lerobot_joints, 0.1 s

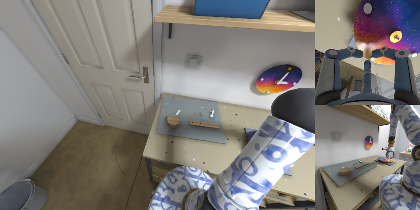R joints 18 31 -37 105 24 52 19, 367 -328 70, 0 0 -100, 8 -100 0, 23, tips 0 -19 132, 17 10 132, -17 10 132. Torso joints 522. Base. Camera 16 170 686, 65 17 -74, 25 -97 0
{"j1.pos": 17.8, "j2.pos": 31.3, "j3.pos": -37.5, "j4.pos": 104.9, "j5.pos": 23.7, "j6.pos": 51.8, "j7.pos": 19.0, "grip.pos": 16, "thumb_x.pos": 0.0, "thumb_y.pos": -19.4, "thumb_z.pos": 131.8, "index_x.pos": 17.2, "index_y.pos": 9.6, "index_z.pos": 132.2, "middle_x.pos": -17.2, "middle_y.pos": 9.8, "middle_z.pos": 132.5, "t1.pos": 522.5, "forward.pos": 0.0, "left.pos": 0.0, "turn_left.pos": 0.0}

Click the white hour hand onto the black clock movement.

{"j1.pos": 10.5, "j2.pos": 28.5, "j3.pos": -37.6, "j4.pos": 108.8, "j5.pos": 22.3, "j6.pos": 50.3, "j7.pos": 25.4, "grip.pos": 17, "thumb_x.pos": 0.0, "thumb_y.pos": -20.3, "thumb_z.pos": 132.8, "index_x.pos": 17.4, "index_y.pos": 9.4, "index_z.pos": 132.2, "middle_x.pos": -17.6, "middle_y.pos": 9.8, "middle_z.pos": 132.4, "t1.pos": 522.5, "forward.pos": 0.0, "left.pos": 0.1, "turn_left.pos": 0.0}
